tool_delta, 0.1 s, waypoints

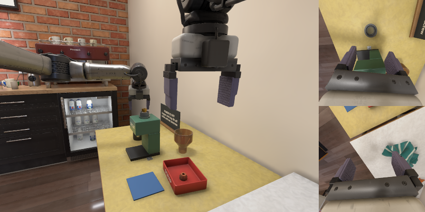R 72 51 272, 0 100 3, 98 -1 20, 94. L -99 177 756, -4 97 25, 98 0 17, 73. Camera 375, 0 23 97, 100 -1 0

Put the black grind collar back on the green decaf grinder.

R500500500 L505497544507491468500
